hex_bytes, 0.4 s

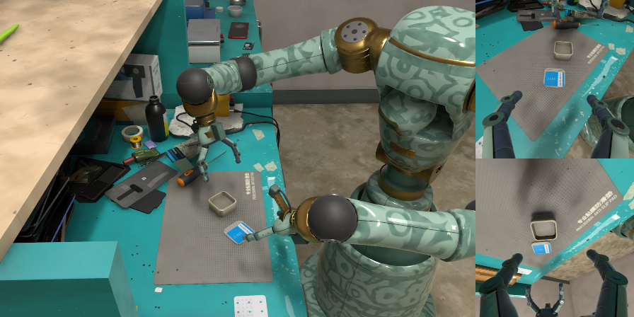R -28 524 623, 28 92 -27, 75 -4 66, 71, tips 0 -41 96, 0 40 97. L 49 537 484, -48 68 55, 75 0 66, 72, tips 0 42 96, 0 -41 97. Camera 1377, 0 63 78, 100 0 0

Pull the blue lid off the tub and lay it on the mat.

done
